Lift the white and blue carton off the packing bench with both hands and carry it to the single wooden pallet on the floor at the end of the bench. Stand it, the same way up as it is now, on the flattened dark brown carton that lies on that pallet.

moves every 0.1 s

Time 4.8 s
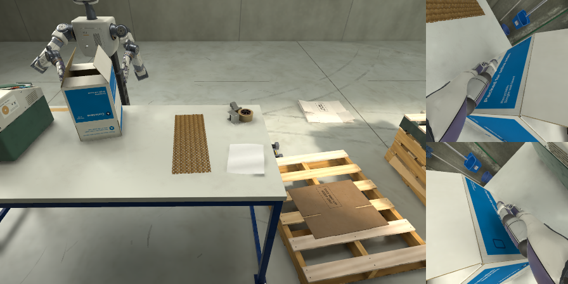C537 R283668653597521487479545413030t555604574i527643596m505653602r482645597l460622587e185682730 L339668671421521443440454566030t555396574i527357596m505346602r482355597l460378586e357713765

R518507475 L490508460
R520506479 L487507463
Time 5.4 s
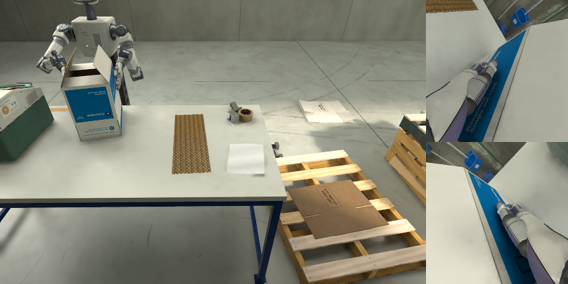C537 R295672643597521487479546414030t555604574i527643596m505653602r482645597l460622587e198680725 L331672652421521443440454566030t555396574i527357596m505346602r482355597l460378586e350710755

R511499503 L489500497
R510499503m500500501 L491500498i500501501
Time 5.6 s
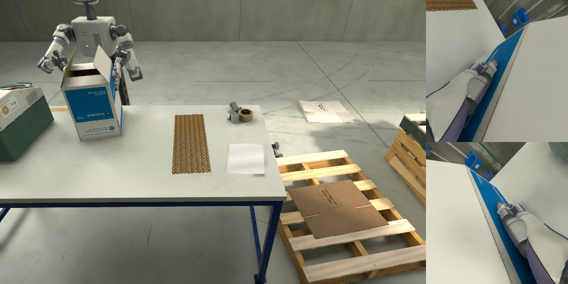C537 R297672644597522487478545414030t555604574i527644596m505654600r482645597l460622586e199680725 L329672652421521442440455565031t555396574i527356596m505345600r482354596l460377586e349710754

R510500503i500499502l500501499 L491500498i500501502
R510500503i500499502r500499502l500500499 L490500498t499500501i500501502r500502502
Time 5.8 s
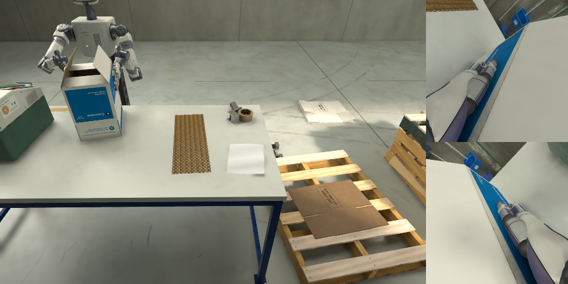C537 R298672644596522486477545414031t555604573i527645595m505656600r482646596l460623585e200680724 L329672651422522441439455565031t555396573i527355595m505345600r482353596l460377585e348710754

R510498504i500498503m499499501l501497503 L490498498
R509495504r500498503l500499500 L490495499i500502503m499502502r500502502l500500499
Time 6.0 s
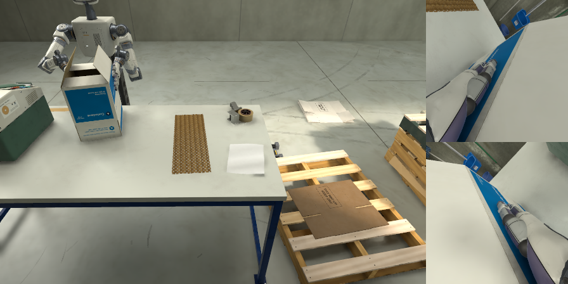C537 R298671644596522485476545414031t555604573i527645595m505655600r482647596l460623586e200680724 L328671651422522441438455564031t555395573i526355595m504344599r482353595l460376585e348710754

R509488503t500500502r500499501l500500499 L490489498r500503503
R507480502m500498502l500500498 L489482497i501502502m500503504
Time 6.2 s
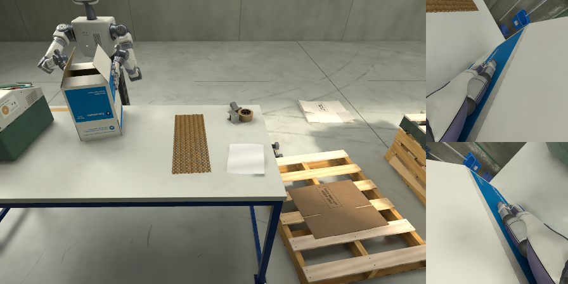C537 R298670643596522485476545414031t555605573i526645595m504655600r482646596l460623586e200679724 L328669651422522441438454564031t554395573i526355595m504344599r482353595l460376584e348709753

R505473498499499499500t501499502i501498502m500497503l500500498 L487474492499504501500t500501502i501503503m501504505r501503504
R501467494499501499500t501498502r501498503l501500498 L484468485499506501500m501505505l500501500
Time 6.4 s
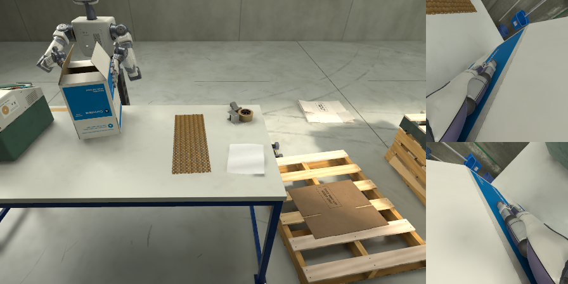C537 R297664642596522484475545414031t556604574i526645595m504655600r482646596l459623586e200676722 L328664650422522441439455564030t554395574i526355596m504345600r482354595l460377585e348706749

R498466488500503499500i502497503m501496504r501497503l501500498 L481467476499508501500r501503504l500500499
R495467482500505499500t500499502i502496504r501497504l501501497e502470489 L477467468499511501500t501501501i501503503m501504504r501504504l501500498
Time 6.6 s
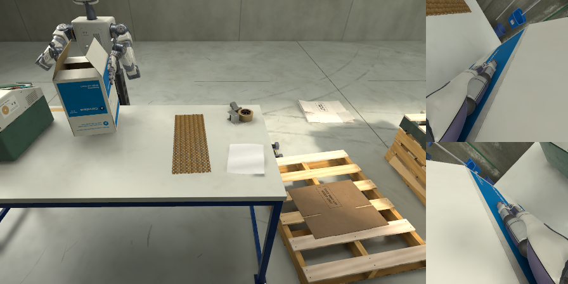C537 R295657639595522480472545416031t556604574i527645595m505654600r483646596l460623585e201672720 L326657645420522444441455567030t555396574i526356596m504346601r482354596l460377585e348700742

R493470478499506498500m500496504r500497503l500501496e502471490 L475471463499512501500i502502502m501504505l501499497
R491474475499506498500m500496505r500498502l499502495e507477492 L473474461499512501500t501501501i502503503l501498496
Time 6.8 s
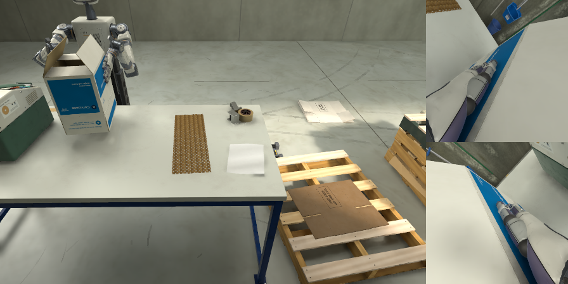C537 R291651633594522474466545418030t556604574i527644596m505654600r483646596l460624584e200665718 L322651637417522449445455570030t555396574i526356597m504346601r482355597l460377585e347692735

R490478473500505499500i501496504m500496505 L470478460499512501500i502502501l500498495e493459471
R489480472499504499500t501499502i501496505r500497503l500499502 L469480460499510501500i501503502r501504505l500497494e495457474
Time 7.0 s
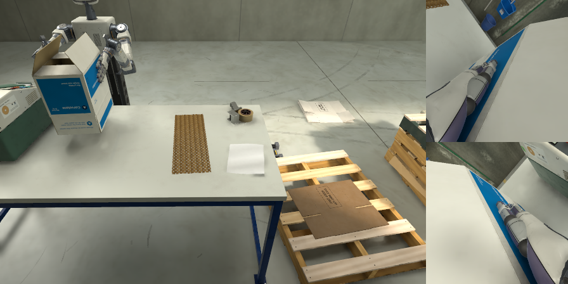C537 R286647626592522468461546420030t556604574i527644595m504655600r482646596l460624581e201661717 L318647628413522455450454574030t555396574i527356596m504346601r482355596l461377585e346684729

R489483470499503499500m500495506r500496504l500501501 L469482461499509501500t501501501i502502501l499497494e494456477
R488485469499502499500l500500502 L467485461499508501500i501503501m500505505l499498497e489454478
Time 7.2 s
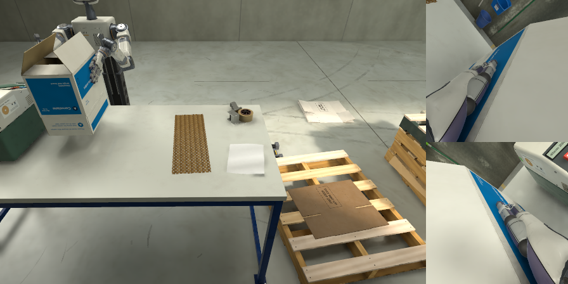C537 R282643619590522463457546422031t556604574i527644596m504654601r482646596l460625583e203657716 L313643620412522459453454576030t555396574i527356596m504346601r482354597l460375583e345674724

R487486469499500499500t502498501l500498502 L467486463499506501500i502501499m500505506l499500499
R488488471499499499500t501499501r501496504 L468488466499505501500i502500498
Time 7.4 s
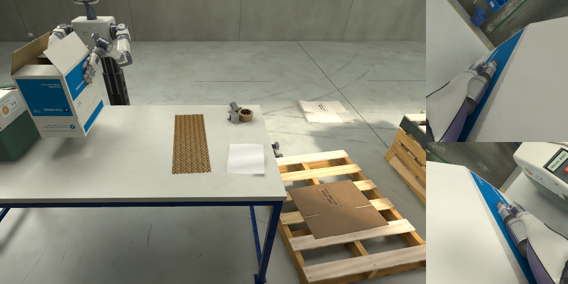C537 R277641611590522461455545423031t556604574i527644596m504654601r482645596l460624584e206652715 L309641611410522461456454577030t555396574i527356595m504346601r482354597l460376584e342665720

R491490476t500499501m500495506r500496505 L471491473i501500498m501506506
R495492482r500495505 L475493480i500501501m501505506l500500499
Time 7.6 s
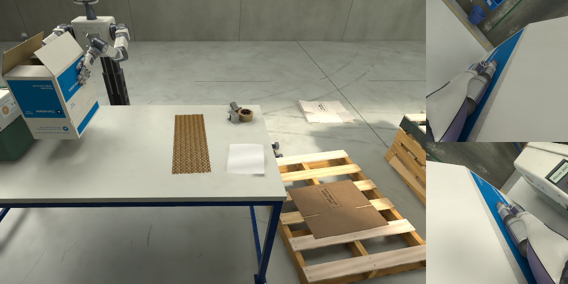C537 R272639605589522460455545423031t556604574i527644596m504654601r483645597l460623585e209647714 L304639605410522463457455578030t555396574i528356594m504346601r482354597l460377585e338656717

R501494490i501495505l500499501 L481495488499503501500m501506506r501505506
Rt499500501m500494506r500496505l500500501 L486496496i499499501m501506507
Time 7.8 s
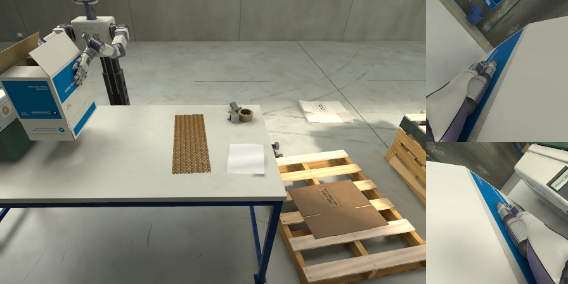C537 R270638602589522460455545423030t556604575i527644597m504654602r483645597l460623585e211644714 L302638601410522463457455578030t555396574i528356594m504346601r482354597l460377586e335650716

Li499501503
Rr500495505 Lm501506507
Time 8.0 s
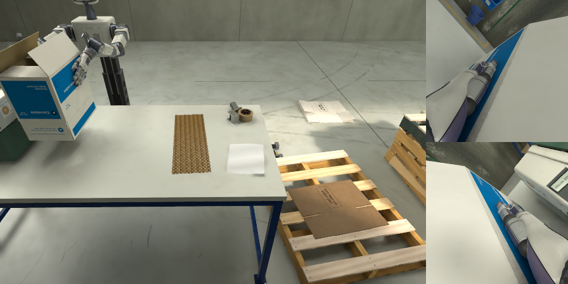C537 R270638601589522460454545423030t555604575i527643597m504654602r482645597l460623585e212643714 L302638601410522463456455578030t555396574i528355595m504346601r482355597l460377586e334649716

R511498503t500500501r500496505 L490499502r502505505
Li499501502m501506506 B500501500
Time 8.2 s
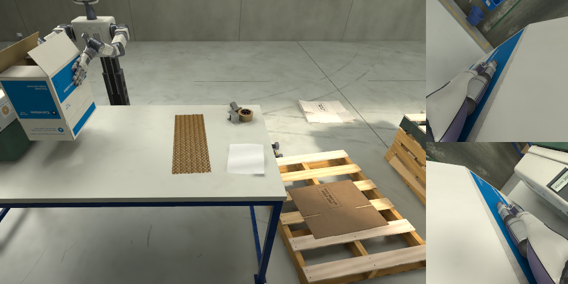C537 R270638601589522460454545423030t556604575i527643597m504653602r482645597l460623585e212643714 L302638601410523462456455578030t555396574i527356596m504346601r482355597l460377586e334650716

B500503501
Rt500499501i501496505r500497503 Li499501501l500499498 B500506501
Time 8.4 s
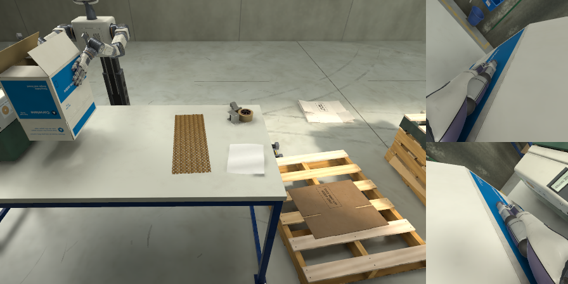C537 R270638601589522460454545424030t556604575i527643597m504653602r482645598l460623585e212643714 L302638601410523462456455578030t555396574i527355596m504346601r482355597l460377586e335650716

Rt499500501r500496504 Li499503503m501507506l500499497 B500510502
Rt500500501 Lt500501501i499505505l499498496 B500514503
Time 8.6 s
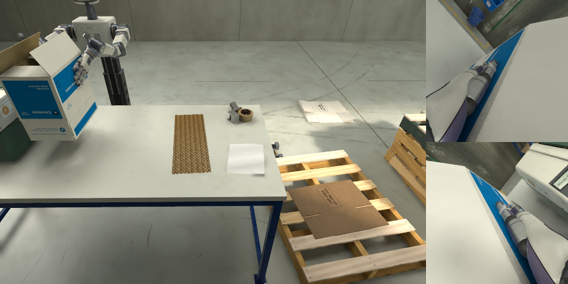C537 R273638601589522460454545423030t556603575i527644597m504654602r482645597l460623585e215643714 L305638601410523462456455578030t555396575i527356597m504347602r482355597l460377586e337650716

Rr501496504 Li499501501m501507507l499497495 B500517503
Lt499500500m501505506l499497494 B500519504
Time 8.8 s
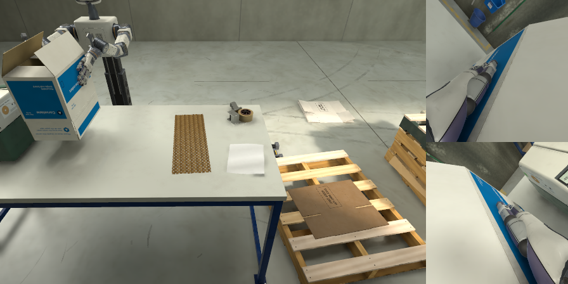C537 R278638601589522460454545423029t555604575i527643597m504653602r482645598l460623585e219643714 L310638601411523461455455577029t555396575i527357597m504347602r482356598l460377585e342650716

Rt500499501i501496504 Lt501500500i500501500l500498497 B500522504
Li500501499m501506506 B500526505
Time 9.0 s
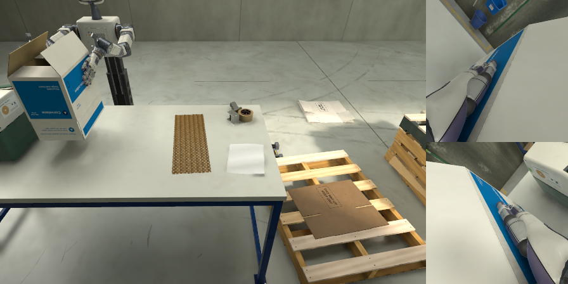C537 R284638601589522461455545423030t555604575i527643597m504653602r483645597l460623585e224643713 L316638602411523460454455577029t554396574i527356597m504347602r482355598l460376584e347650717

Lt500501500i500501499m501506507 B500529506
Rl500501499 Lt497499500i500501499l500499499 B501532507
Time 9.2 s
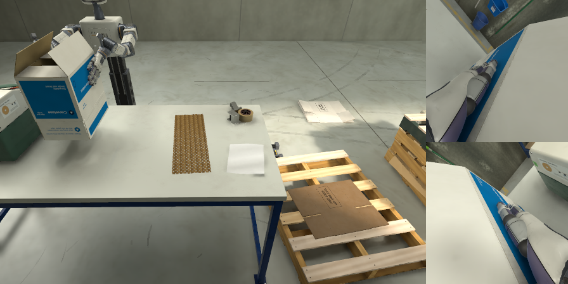C537 R292638601590522462456545422030t554604575i527643597m504653602r483645597l460623585e231643713 L324638602411523460454455576029t555396574i527356597m504347602r482355598l460377585e354650718

Rt499500500i500496504 Lt496499500i500501499 B501535507
Lt500500501i499504502 B500538507
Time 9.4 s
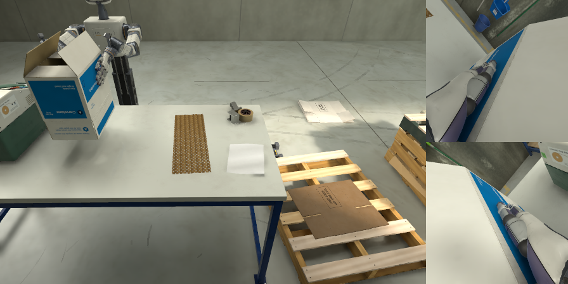C537 R302638601590522463456545422029t554604575i527643597m504653602r483645597l460624584e240643712 L334638602412523459453455576029t553395574i527356597m504347602r482355598l460376585e363650718

Rr500496504l500501499 Lt499500500i500500497l499499498 B501540508
Lt499500500i500501498r502504504 B502544508
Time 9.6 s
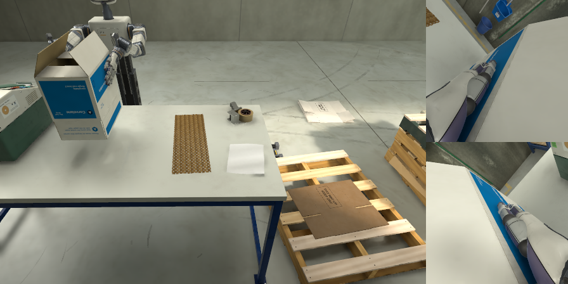C537 R314638602590522464457545421029t553604574i527643597m504653602r483645597l460624584e251643712 L346638603412523458452455575029t553395574i526357596m504346602r482355598l460376584e373650719

Rt501500500 Li500500497 B502546509
Li500501500l500499498 B502548510
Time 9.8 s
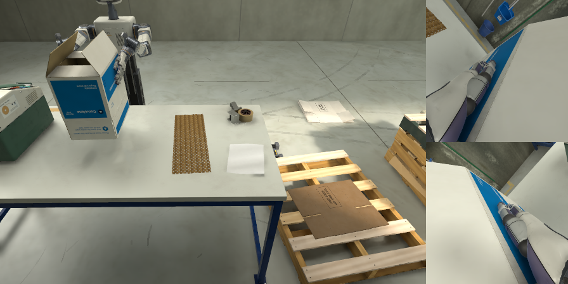C537 R327638602591522465459545421029t553604574i527643597m504653602r483645597l460625583e262643711 L358638604413523457451455575029t552395574i526357594m504346602r482355597l460377585e384650720

Li500501503l500500499 B503551510
Lt500500501m502507507 B504553510
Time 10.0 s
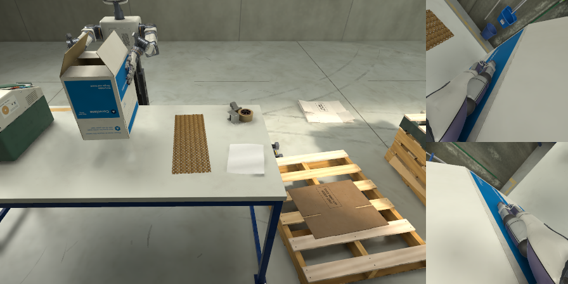C537 R342638602592522467460545420029t554605574i527643597m504654602r482645597l460625583e275643711 L373638605413522456450455574029t552395574i526357594m504346602r482355597l460377586e397650721

Rt501500500r500496505 Li501499501l500500499 B504556511
Lt499500501i501500502r502505505 B504558511
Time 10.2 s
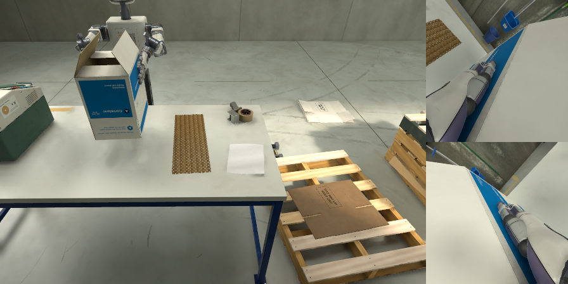C537 R357638603592522468461545420029t554605574i527643597m504654601r482645597l460625583e289643710 L389638606414523454449455573029t552395574i526356595m504346602r482355597l460378586e411650723

Rt503499500 Li501499500l500499498 B505560511
Li500501502r502505506l500499498 B506563512
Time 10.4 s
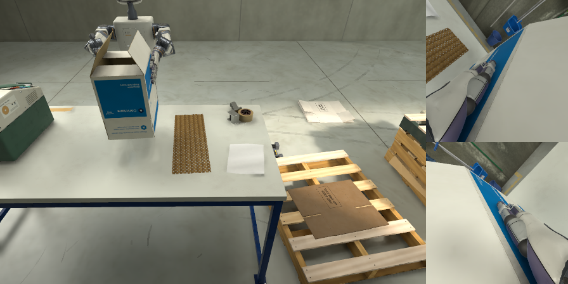C537 R374638603593522470463545419029t555604574i527643596m504654601r482645597l460625583e304643709 L406638607415523453448455573029t552395574i527355596m504346602r482355597l460378586e426650724

Rt502499501 Li499500500l500499497 B507565513
Rm501494507 Ll500499497 B508566513
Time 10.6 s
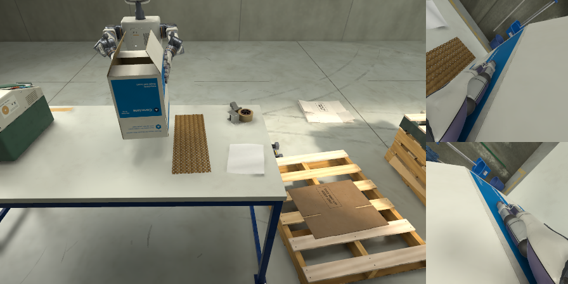C537 R393638604593522471464545418030t556604574i527643596m504654601r482645597l460625583e321643709 L424638608416523451446455572029t552395574i527355596m504346602r482355597l460378586e442650726

Ri500496505 Li500502502l500499496 B508567513
Rt502499501 Ll500498495 B509568513
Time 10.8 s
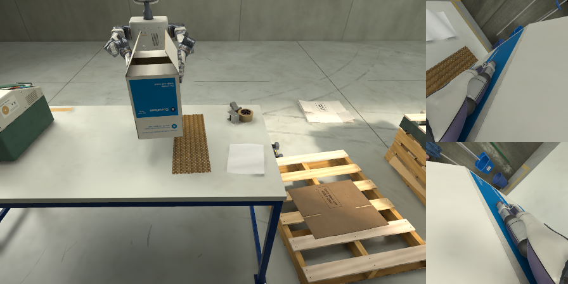C537 R412638605594523473466545418030t556604574i527644596m504654602r482645597l460625583e338643708 L444638609417523449445455570029t552395574i527356596m504346602r482355597l460377585e459650728

Rt501499501m501494506 Li500501501l500499497 B511569514
Ri501496505m501495506 Li500502502m502507507l500501502 B511571514
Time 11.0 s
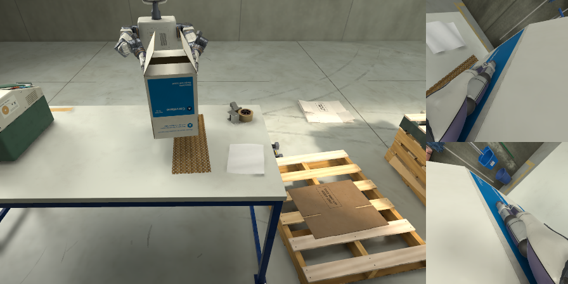C537 R432638606594522475468545417030t557603574i526644597m504654602r482645597l460625583e356643707 L464638611418523447443455569029t552395574i527356597m504347602r482355598l460376582e476650729

Rt500500501m501494506 Li500501500l500501503 B511572514
Rt501499501i501497504 Li500502501l500502503 B513572514
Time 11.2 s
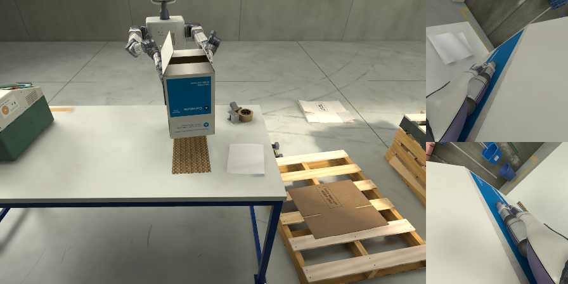C537 R453638607595522477469545416030t557604574i527644597m504654602r482645597l460625583e374643707 L484638613419523445442455568028t552395574i527356597m504347602r482355598l460377584e495650732

Rm501496505 Li500501500r502504505l500500501 B514572514
Ri501496504m501494506 Li500502501 B515573514
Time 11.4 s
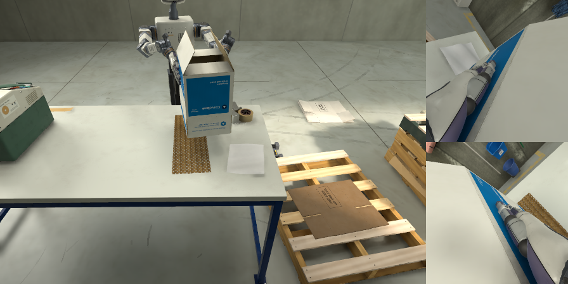C537 R474638608595523479471545415030t557603574i527644597m504654602r482645597l460625583e393643706 L506638615421523444440455566028t552395574i527356597m504347602r482355598l460377585e513650734

Rm501495506r501495504 Li500501499r502504504 B516573514
Rm501493507 Li500502500 B516574515
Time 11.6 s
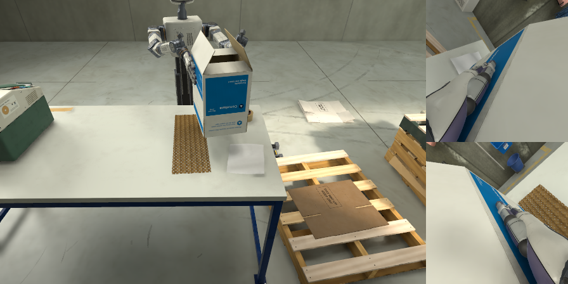C537 R495638609596522481473545415030t557603575i527643598m504653602r482644598l460625583e412643705 L526638616422523442439455565028t552395574i527356597m504347602r482355598l460377585e531650736

Rm501495505 Li500500498 B517574515
Li500499497 B519574515
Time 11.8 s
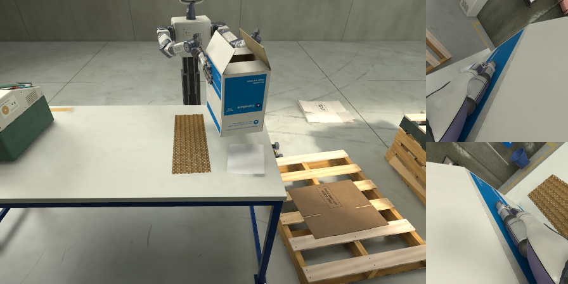C537 R516638610596523483475545414030t557603575i527643598m505653603r483644598l460625583e432643705 L547638619423523440437455564029t552395574i527356596m504346601r482355597l460377585e550650738

Rt499500500i500497502r500497503 Li500499497m502507508 B519573514
Li500501500r502505505l501502502 B519572514
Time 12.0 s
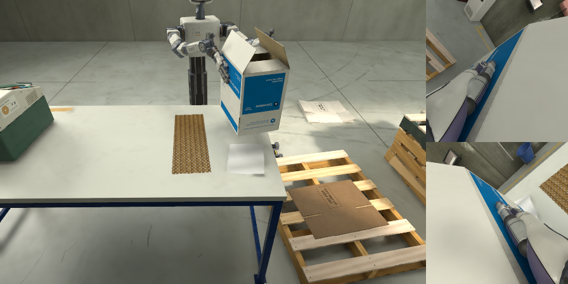C537 R539638612596523486477545414030t557603575i527643598m505653602r483644598l460625583e451643705 L569638621424522439436455562029t552395574i527355594m504346601r482355597l460377585e569650740

Rt499500500i500498502r500498503 Li500502503 B520571514
Rt499500500i500498501 Li500501503l500501501 B521570514
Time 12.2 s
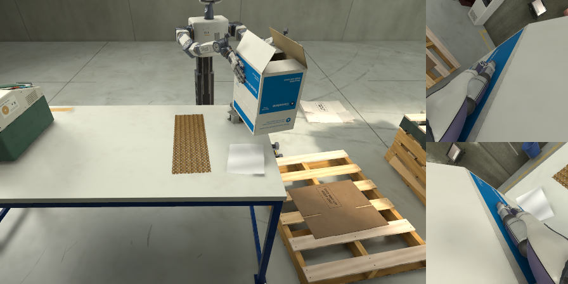C537 R559638614597522488479545413030t556604575i527643598m505653602r483644597l460625583e470643704 L590638623426523437435455561029t552395574i527356594m504346602r482355597l460378586e587650742

Ri500498501r500497504 Li500501503l500499498 B522569514
Rt499501500i500498500m500495505r500496505 Li500503504r502505506 B522569514
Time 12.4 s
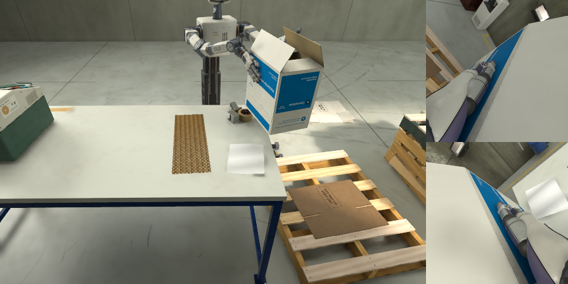C537 R580638615597522490481545413029t554604574i527643598m505653602r483645598l460625583e489643704 L610638625427523435433455559029t552395574i527356595m504346602r482355597l460377585e605650744

Ri500499499r500496504 Li500501502 B522567514
Ri501499498m500495505 Ll499500500 B523565514
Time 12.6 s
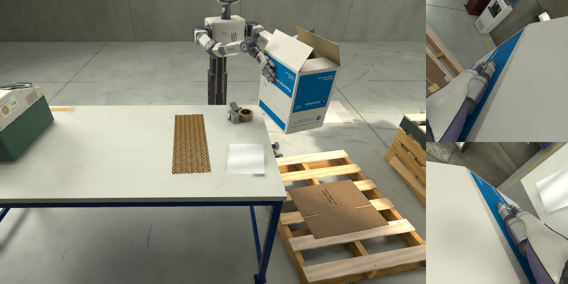C537 R600638617597522492483545412029t555604574i527644596m504654601r482645597l460625583e507643703 L630638628428523434432455558029t551395574i527356596m505346602r483355597l460377584e622650747

Rt501499500i501498500 Ll500500501 B522563513
B522562512
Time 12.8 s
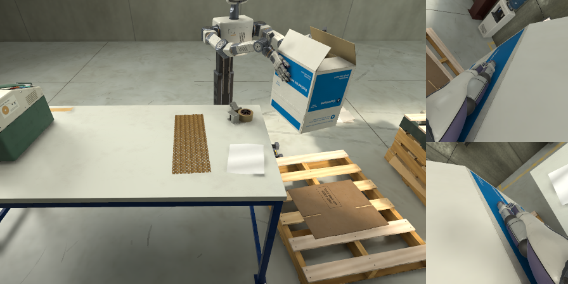C537 R620638619597522495485545412029t555605574i527643594m504654601r482645597l460625583e524643703 L649638630430522432431455557029t551395574i527356596m505346602r483355597l460376584e638650749

Rt501499501r501495506 Lr501505506 B523560512
Rt500499501 B523559512
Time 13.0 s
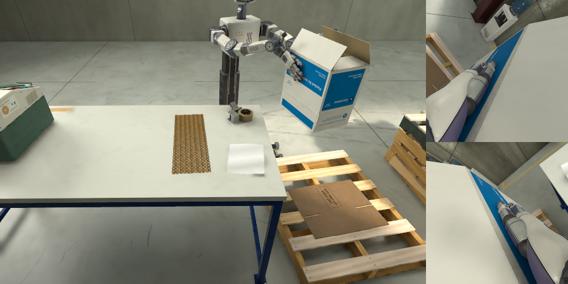C537 R637638621597522496486545412029t555604574i528643594m504654601r483645597l460625583e541643703 L667638632431522431430455556029t551395574i527356596m504346602r483355597l460377585e654650751

Rt501499501i499499502m501494507 Li499501501r501505505l500500499 B523557512
Ri499499503 Lm501508508r501507506 B523555512
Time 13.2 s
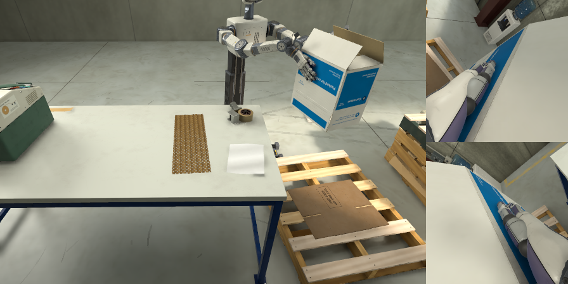C537 R655638622597522498488545411029t554604574i528643595m505654601r483645597l460625583e557643703 L684638634432522430429455554029t551395574i527356596m504346602r482355598l460377585e669650753

Rt502499501 Lr501506506l500501500 B522552511
Ri499498503m500493507 Li500502502r501505505 B521550511
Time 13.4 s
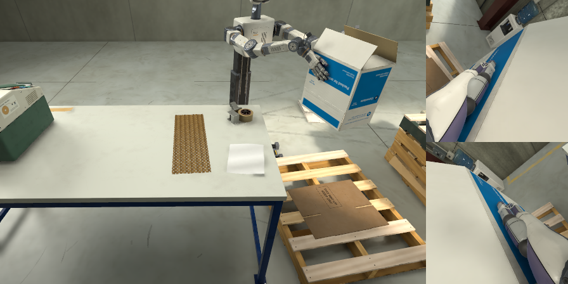C537 R671638624597522500490545411030t555604574i527644595m505654601r483645597l460625583e572643703 L700638637434522429428455553029t551395574i526356596m504346602r482355597l460377585e683650755

Rt500500501 Lm502508508l500500501 B520547510
Rt501499501i499497503 Li500502503 B521544510
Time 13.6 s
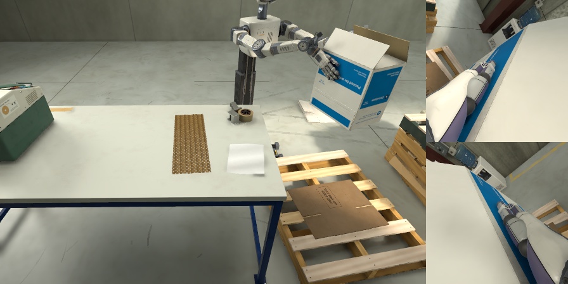C537 R686638626597522501491545411029t555604574i527643596m504654601r482645597l460625583e585643703 L715638639435522428427455552029t551395574i527356596m504346602r482355597l460377585e695650757

Ri499496505 B520542509
Ri499497504 Lr502505506 B518540508
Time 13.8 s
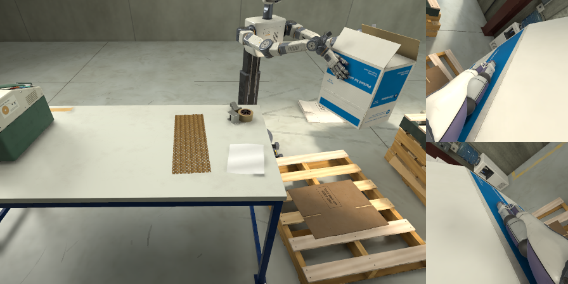C537 R699638627597522503492545411029t555604574i527643596m504653602r482645597l460625583e597643703 L727638641436523427426455551029t551395574i527356596m504346602r482355597l460377585e707650758

Li500504504 B518537508
Rm501493507 Li500505505l500500499 B517535508
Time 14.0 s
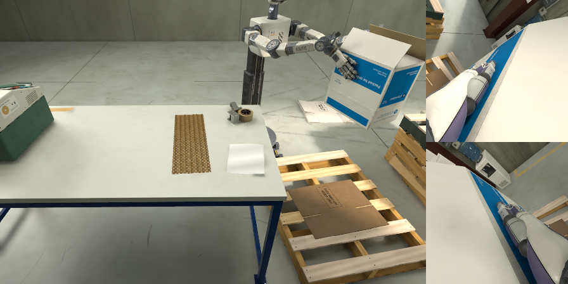C537 R711638628597523504493545411029t555604574i527643597m504653602r482645598l460625583e608643703 L739638642437523426426455550029t551395574i527356597m504347602r482355597l460377585e717650759

Rt502499501 Li500504503 B516532507
Ri500497504m502493507 Li500502502m502508508 B515529506
